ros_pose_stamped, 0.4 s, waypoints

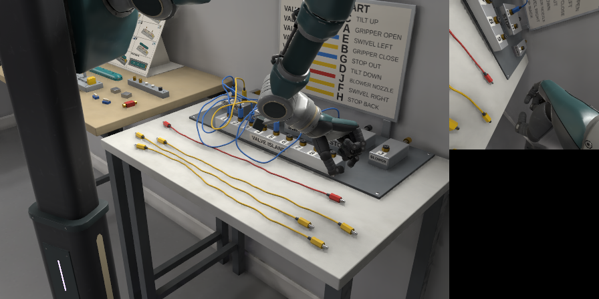R 175 -511 122, -21 -56 -80, 93 -36 0, 10, tips 18 29 106, 18 65 108, 6 43 74, -10 40 66, -21 39 60. Base. Camera -656 -643 600, 79 39 -46, 43 -90 -2
pose: {position: {x: 0.1749, y: -0.5113, z: 0.1222}, orientation: {x: 0.782, y: 0.537, z: -0.260, w: 0.181}}
gripper: {position: 0.0099}
thumb: {thumb_x: 0.0177, thumb_y: 0.0292, thumb_z: 0.1060}
index: {index_x: 0.0177, index_y: 0.0651, index_z: 0.1079}
middle: {middle_x: 0.0062, middle_y: 0.0432, middle_z: 0.0737}
ring: {ring_x: -0.0098, ring_y: 0.0404, ring_z: 0.0660}
little: {little_x: -0.0214, little_y: 0.0391, little_z: 0.0595}
base: {forward: 0.0000, left: 0.0000, turn_left: 0.000}

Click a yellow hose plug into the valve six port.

pose: {position: {x: 0.1352, y: -0.5204, z: 0.0544}, orientation: {x: 0.775, y: 0.516, z: -0.307, w: 0.197}}
gripper: {position: 0.0104}
thumb: {thumb_x: 0.0177, thumb_y: 0.0283, thumb_z: 0.1063}
index: {index_x: 0.0173, index_y: 0.0653, index_z: 0.1073}
middle: {middle_x: 0.0061, middle_y: 0.0432, middle_z: 0.0739}
ring: {ring_x: -0.0099, ring_y: 0.0398, ring_z: 0.0657}
little: {little_x: -0.0211, little_y: 0.0391, little_z: 0.0596}
base: {forward: -0.0001, left: 0.0000, turn_left: 0.000}
